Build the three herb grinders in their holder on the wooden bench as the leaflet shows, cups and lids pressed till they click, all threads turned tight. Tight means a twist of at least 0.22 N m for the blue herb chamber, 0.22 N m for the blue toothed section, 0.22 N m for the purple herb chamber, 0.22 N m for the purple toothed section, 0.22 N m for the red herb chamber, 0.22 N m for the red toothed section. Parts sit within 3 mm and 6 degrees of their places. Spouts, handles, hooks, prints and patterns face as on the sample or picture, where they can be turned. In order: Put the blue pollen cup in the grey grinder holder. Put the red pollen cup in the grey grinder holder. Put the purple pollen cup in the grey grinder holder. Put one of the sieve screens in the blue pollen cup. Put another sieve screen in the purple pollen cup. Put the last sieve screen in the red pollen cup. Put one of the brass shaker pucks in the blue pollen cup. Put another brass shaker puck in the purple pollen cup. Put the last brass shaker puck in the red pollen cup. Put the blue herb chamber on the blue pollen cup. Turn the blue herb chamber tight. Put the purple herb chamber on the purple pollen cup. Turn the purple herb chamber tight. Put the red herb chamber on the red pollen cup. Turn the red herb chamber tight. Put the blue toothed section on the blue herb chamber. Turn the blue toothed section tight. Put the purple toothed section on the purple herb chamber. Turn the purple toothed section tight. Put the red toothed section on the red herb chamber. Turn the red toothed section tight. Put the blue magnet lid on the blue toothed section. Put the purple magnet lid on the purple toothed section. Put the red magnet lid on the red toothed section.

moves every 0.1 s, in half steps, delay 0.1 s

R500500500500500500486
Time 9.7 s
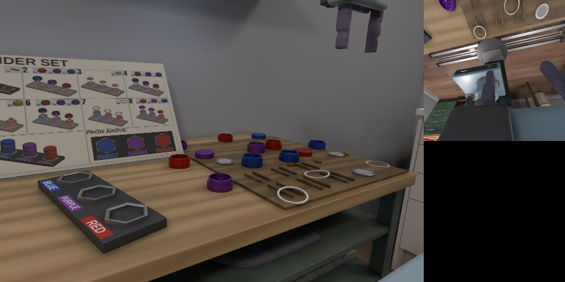C512 R552485371500600500585500552072e566399299

R500508510
R501520529
R502536555
R501552580
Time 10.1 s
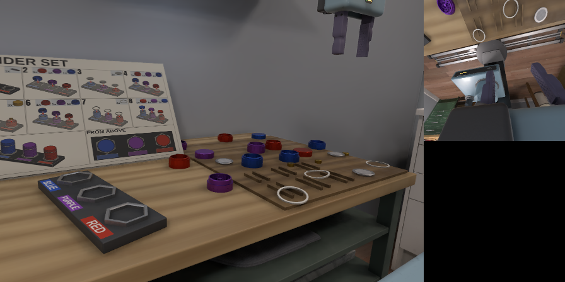C512 R552488375500600500585500552058e565399302

R500564594
R501568600
R501568600
R501568602
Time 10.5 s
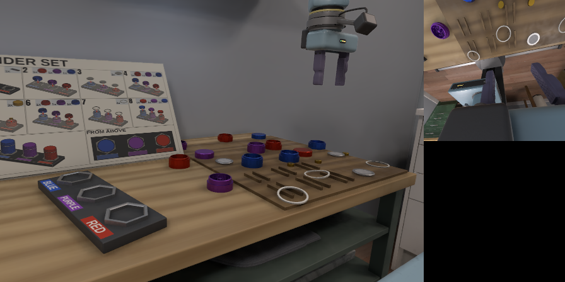C512 R552501395500600500585500552058e562404325

R500568604
R502568604
R502568604
R501568602502500502500
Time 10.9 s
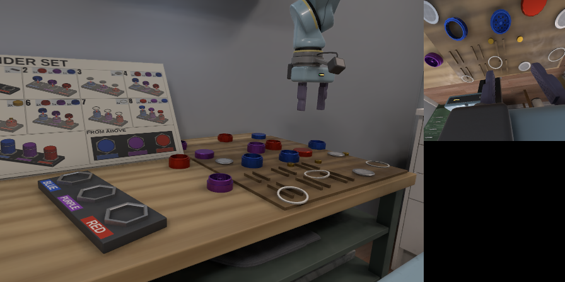C512 R552516417501600499585500552058e560416349

R499568602
R502564596
R501552580
R501538557
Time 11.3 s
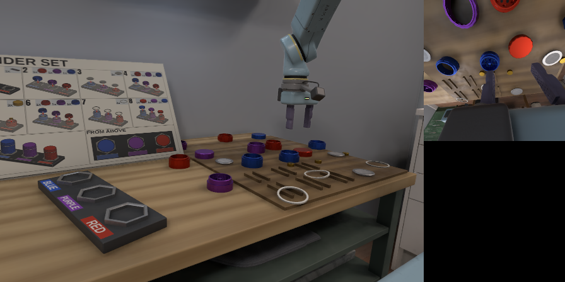C512 R552530438500600499585500552058e559433369

R500520533
hold
hold
R498498500
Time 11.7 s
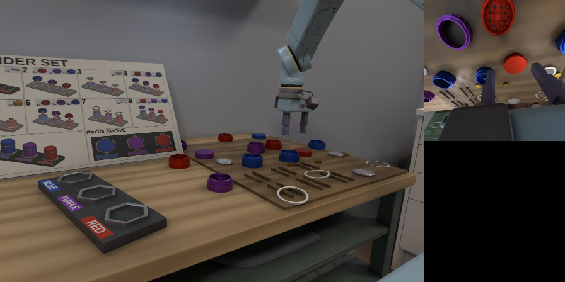C512 R552534444500600500585500552058e559441375

hold
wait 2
R498500502
hold
R500500500
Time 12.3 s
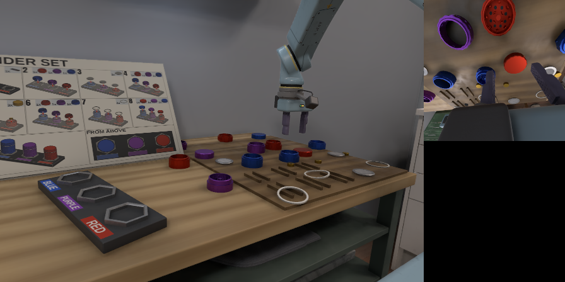C512 R552533445500600500585500552058e559441375

hold
B500499500
B500490500
B500475500
B500461500
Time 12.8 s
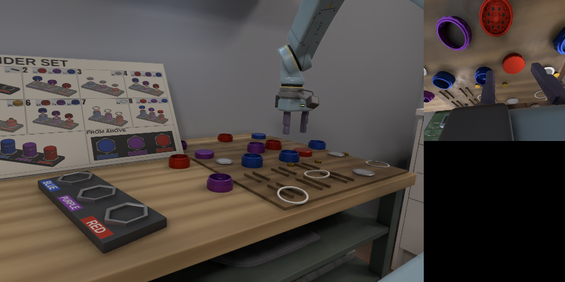C512 R553533446500600500585500552058e560441376

B500451500
B500449501
B500453501
B500464500
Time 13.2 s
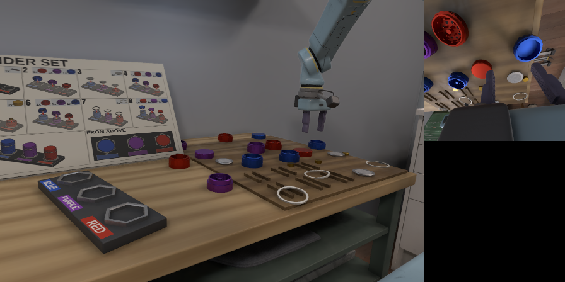C512 R572533457500600500585500552058e577441386

B500479500
hold
hold
hold
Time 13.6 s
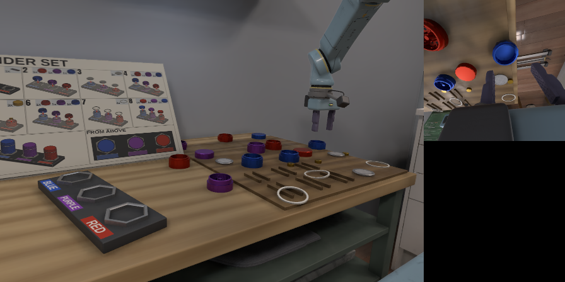C512 R578533461500600500585500552058e586441391

hold
hold
hold
R499516506
R496532509
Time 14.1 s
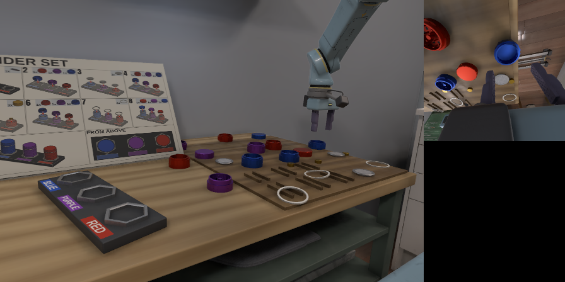C512 R578533461500600500585500552058e585441391

R496536509
R499528506500502500500
R502524502
R502520502
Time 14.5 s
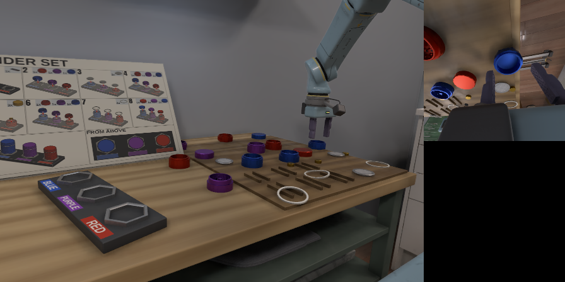C512 R577540462500600500585500552058e585446394

R502512500
R502506500500500500460
R500500500500500500460
R500500500500500500460
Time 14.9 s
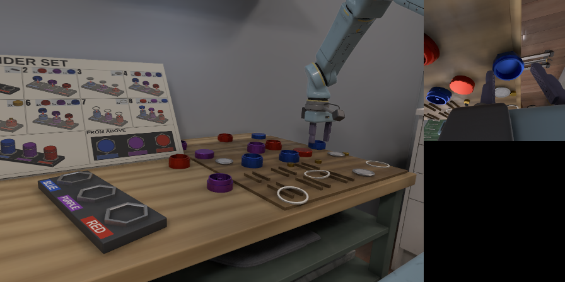C512 R578543463500600500586500552054e585448395

R502500500500500500460
R502500500500500500490
R500498502500500500490
R500498500500500500490
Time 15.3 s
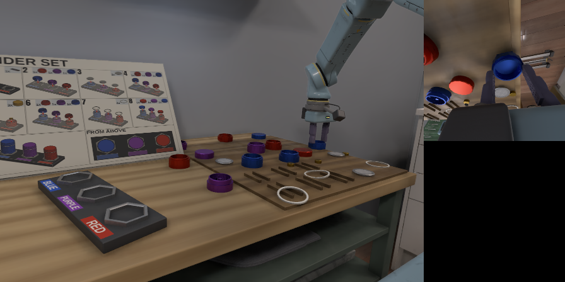C512 R578543463500600500586500552044e585448395

R500500500
hold
hold
R498476500
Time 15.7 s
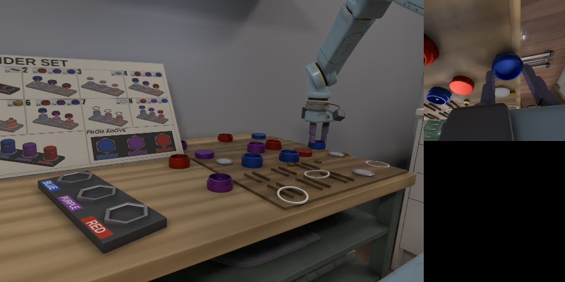C512 R578543463500600500586500552044e585448395

R491454496
R459446478500506498500
R426456459500512498500
R400474446500514500500
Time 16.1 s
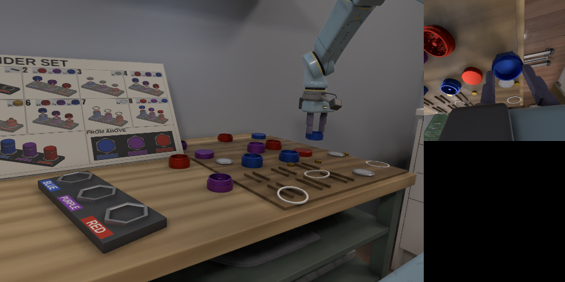C512 R572534460500600500587500549044e583443392

R393492443500516500500
R386502439498518500500
R386502439498518500500
R388502439500518500500
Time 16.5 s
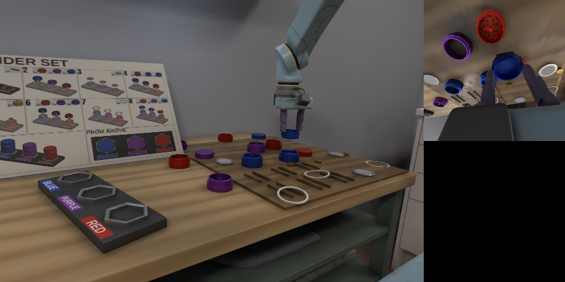C512 R548532446500600500593500538044e569436384

R388502439500518500500
R387502439500518500500
R389502442500518500500
R389502440500516500500
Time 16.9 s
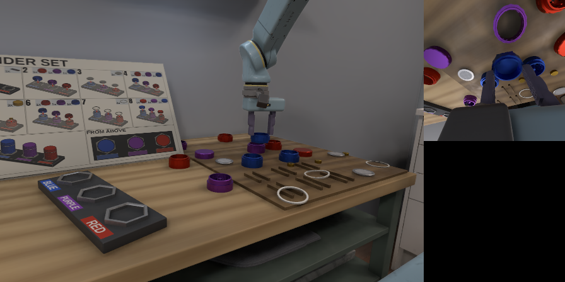C512 R524533433500600500597500524044e554434375

R387504439500516500500
R387504439500518500500
R387502439498518500500
R387502439500518502500
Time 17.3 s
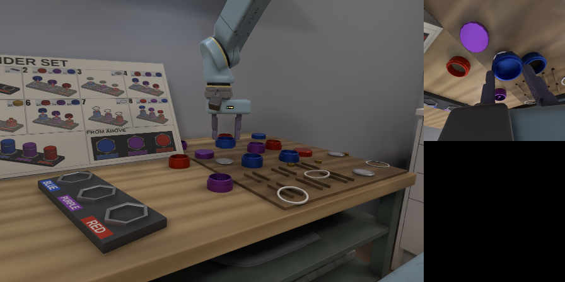C512 R500533420500600500599500511044e540436367

R387504441500518502500
R387504439500518500500
R389504440500516500500
R391502440500516500500
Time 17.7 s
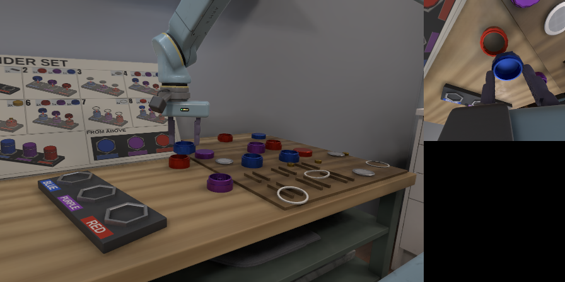C512 R476534406500600500600500498044e527442358

R389502440500518500500
R389504442500518500500
R391504442500518500500
R397504445500516502500
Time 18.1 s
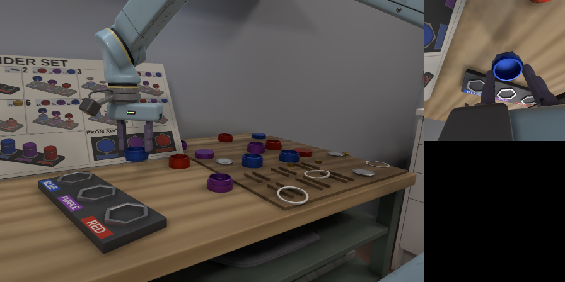C512 R452534393501600500599500485044e514452349

R402504448500514502500
R423502458500512500500
R445502471500508500500
R472500486500504502500
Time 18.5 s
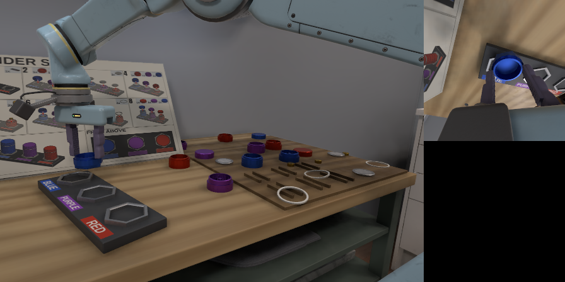C512 R433535382501600500597499474044e504468345

hold
R500498500
R500500500
hold
R497506493
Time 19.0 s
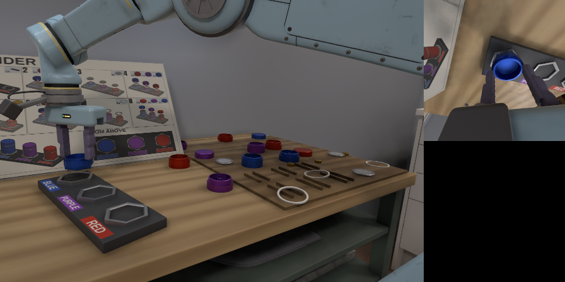C512 R431535381500600500596500473044e503473345

R495512485
R495516485
R497514493
R498516500
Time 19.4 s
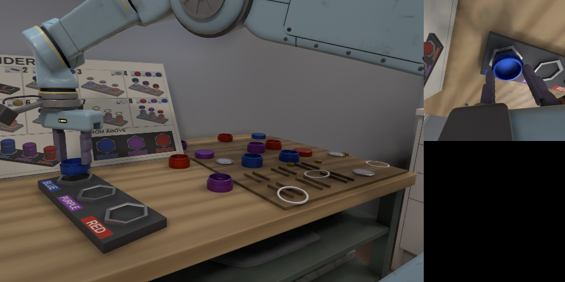C512 R430537379500600500596500473044e502473343

R500514500
R500508500
R500502500
hold
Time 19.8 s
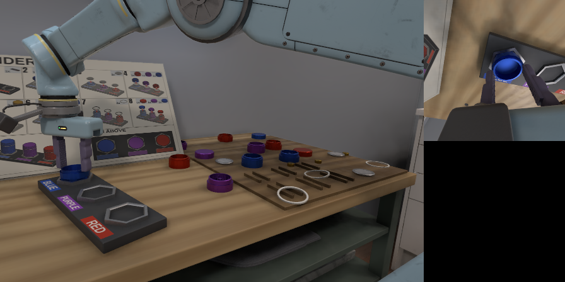C512 R430540379500600500596500473044e501475344

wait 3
R500502500
R500506500
R500510500
R500514500
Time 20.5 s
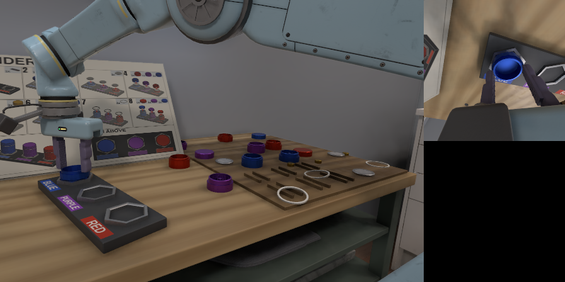C512 R430540379500600500596500473044e501475344

R500518500
R500522500
R500528500
R500532500
R500538500
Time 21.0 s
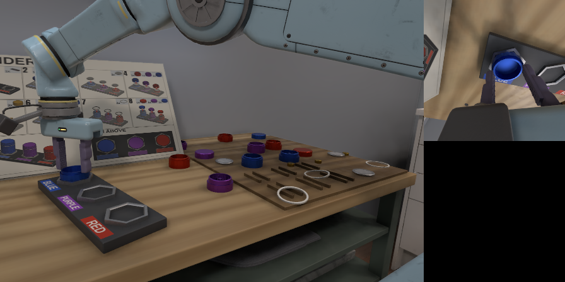C512 R430541379500600500596500473044e501475344

R500542500
R500548500
R500552500
R500556500
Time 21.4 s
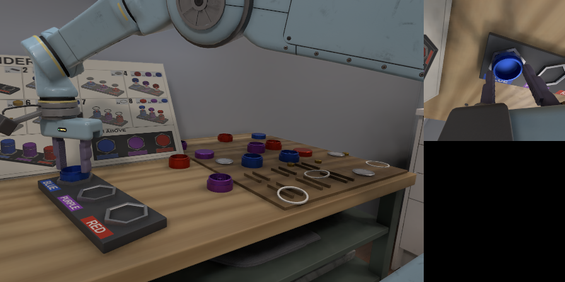C512 R430541379500600501596500473044e501476344

R502558500
R500562500
R496504501500500500500
R498504502
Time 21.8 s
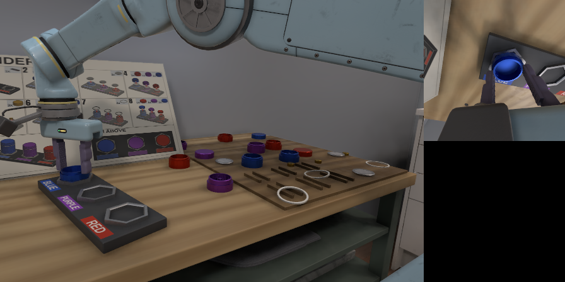C512 R430541379500600501596500473044e501477344

hold
hold
hold
hold
R498504502500500500510
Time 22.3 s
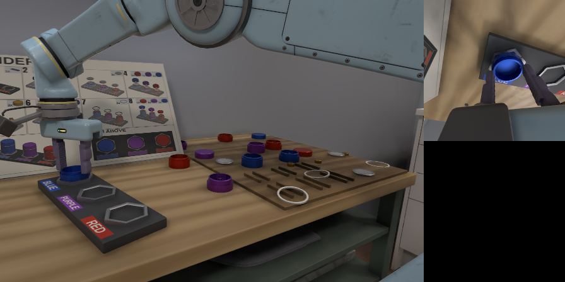C512 R430541379500600501596500473044e501476344

R496504501500500500509
hold
hold
hold
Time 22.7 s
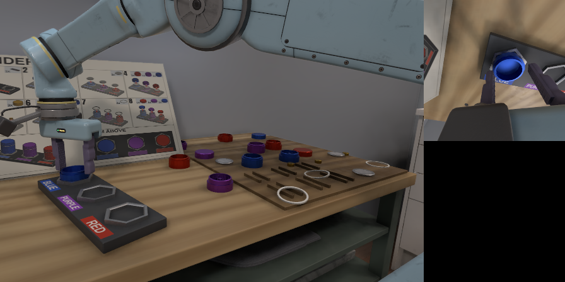C512 R429541379501600501596500473054e501477344

hold
R498482502
R500456502500500502505
R512422512500498502500
R526410525502492500500
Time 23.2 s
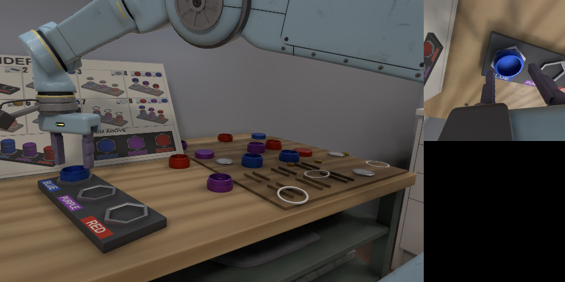C512 R429537379500600501596500473055e502475344

R548436548504484503500
R567476562506480503500
R579502574506478503500
R584510580507474503500
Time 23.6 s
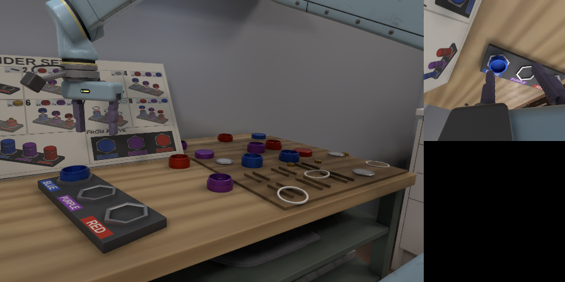C512 R439524388498600503599502483059e508459346

R588514584507474503500
R589514585507474503500
R589516585508474502500
R589514585510474502500
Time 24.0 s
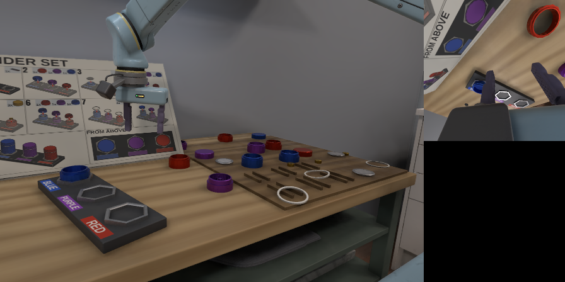C512 R457526407494600507600506503059e519449354

R585514586510474502500
R585516588508476502500
R580516593508476502500
R579514597510476502500
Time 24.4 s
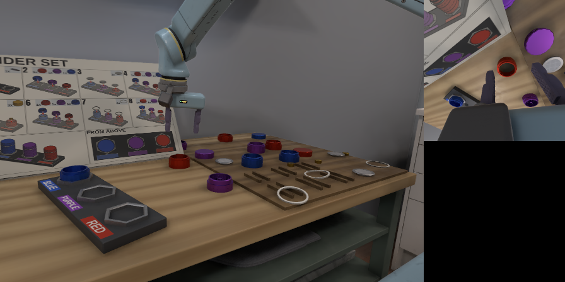C512 R476530426491599512597506523059e530445365

R573514598510476502500
R568516599510476502500
R567518605508478500500
R563516606508478500500
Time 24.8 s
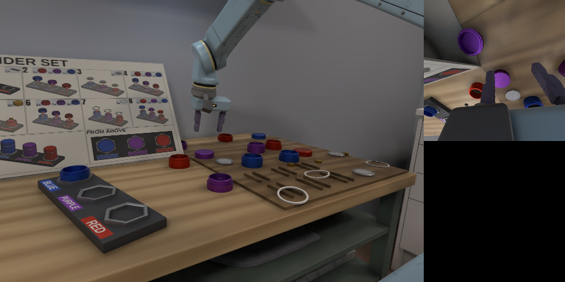C512 R492533447487598517591505541059e541449379

R559514607510478500500
R553514606510480500500
R540512585508484502500
R529510561506490501500
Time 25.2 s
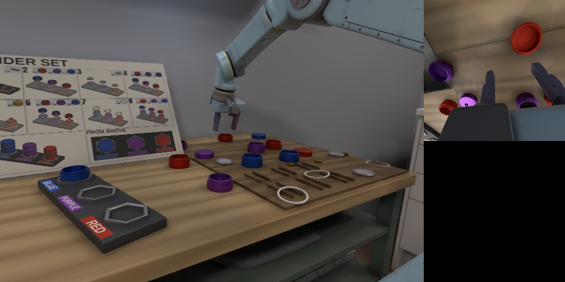C512 R504536470485597521583501556059e550463392

R516502534504494501500
hold
hold
hold
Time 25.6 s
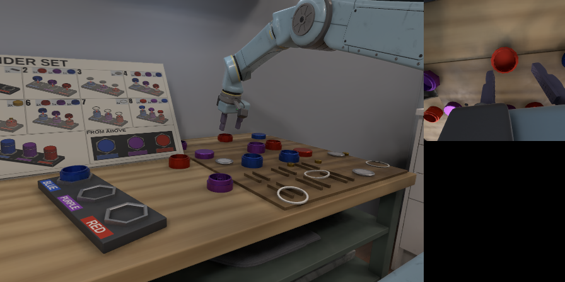C512 R508537479483596522580500560059e553471397

R494508501
R488516500
R487520502
R493516503
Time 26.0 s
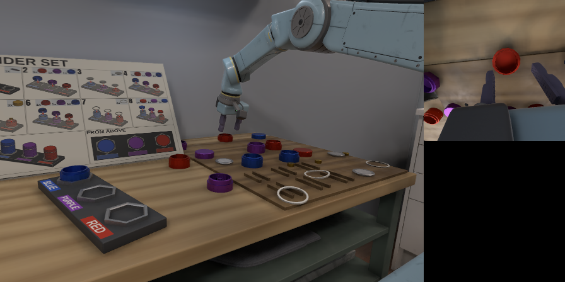C512 R507539479483596522580500560059e552472397

R499516506
R499516506
hold
R500502500500500500460
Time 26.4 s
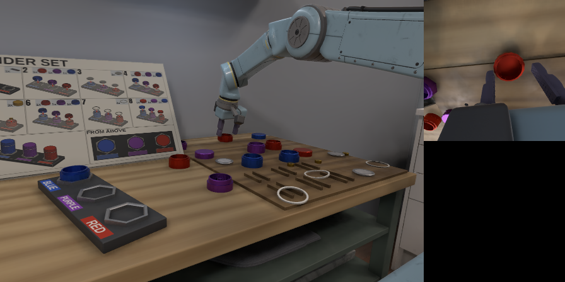C512 R506543480483596522580500560059e551477398

R500500500500500500460
R500500502500500500460
R502500500500500500460
R500502500500500500460
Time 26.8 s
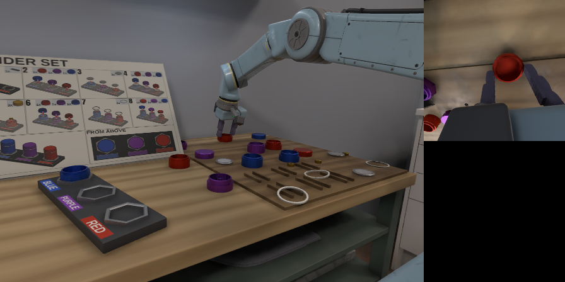C512 R506543480483596522580500560045e551477398

R500502500500500500490
R500502500500500500490
R500502500498500500490
hold
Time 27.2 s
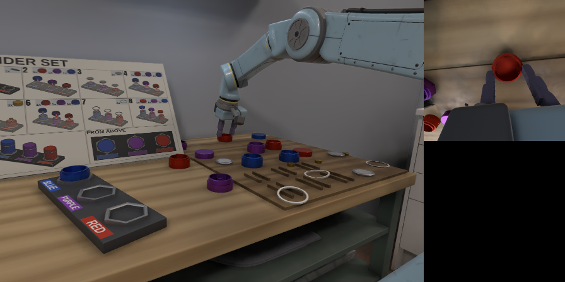C512 R506543480483596522580500560044e551477398

R500502500500500500500
hold
hold
R498480498
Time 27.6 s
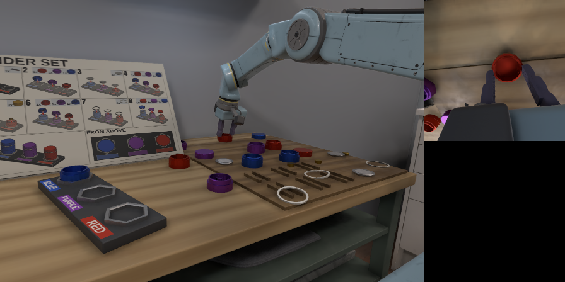C512 R506543480483596522580500560044e551477398

R496462491500502500500
R488460467500508500500
R479472443500514500500
R473478421500516498500
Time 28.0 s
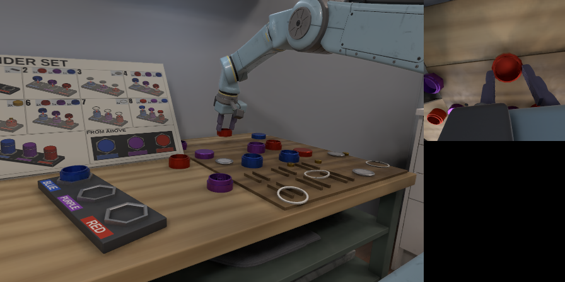C512 R505537477484596522582500558044e551470396

R468484404500520498500
R464492391498524500500
R463496387498526500500
R463496387500526498500
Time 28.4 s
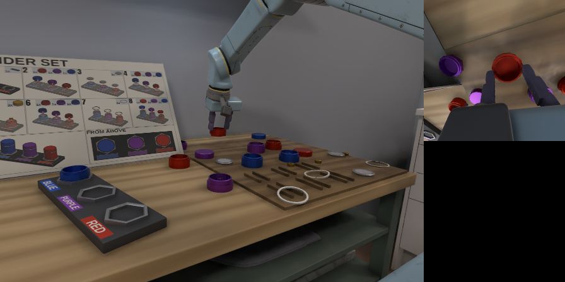C512 R498534457487596525589500545044e544451383

R463494389500524498500
R463494387498524500500
R463496389498526500500
R463496389500526498500
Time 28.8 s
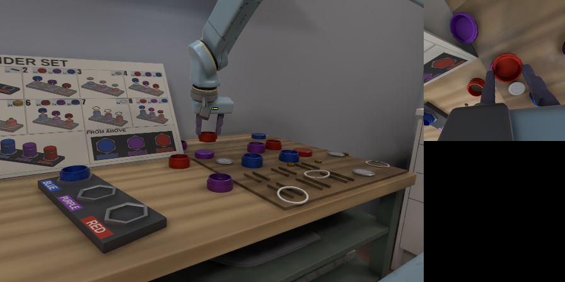C512 R491533433492596527596500527044e534439365

R463496389500524498500
R465494387500524500500
R465494389498526500500
R465496389498526500500
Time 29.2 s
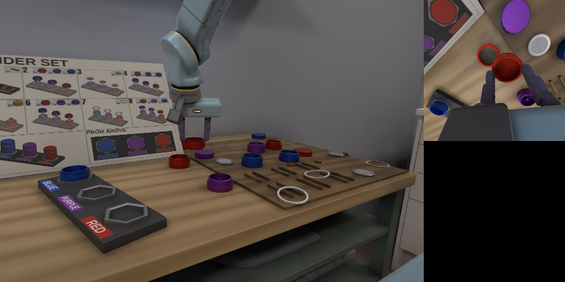C512 R483532408497596528600500508044e526434345

R464496391500524498500
R466496390500524498500
R465496389500524500500
R465496389500526500500
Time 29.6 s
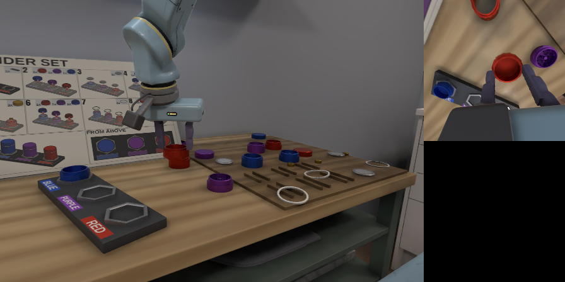C512 R476531384503596528599500489044e520433325

R465496389500526500500
R466498392500524500500
R468502394500524500500
R473510409500520500500
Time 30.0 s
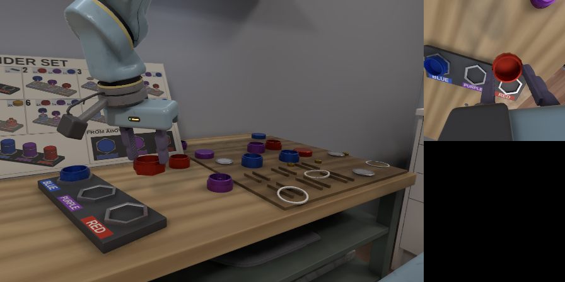C512 R469530360508596527595500470044e517434307

R483522442498512500500
R491526472498506500500
R498516489
hold
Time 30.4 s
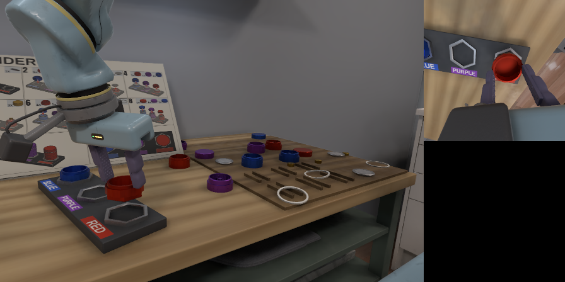C512 R465534346511596525592500460044e514438299

R500500500500500500500
R500500502
R502504500
R504512501502498500500
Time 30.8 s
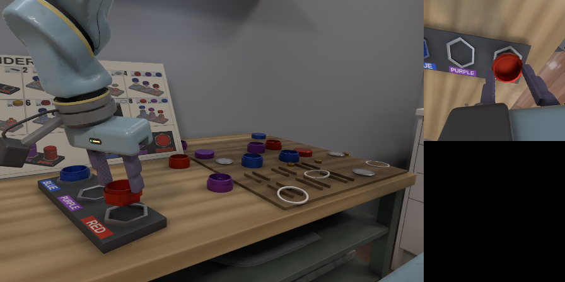C512 R464534345511596525592500460044e514438298

R504518501
R502518500
R502516500
R500514500
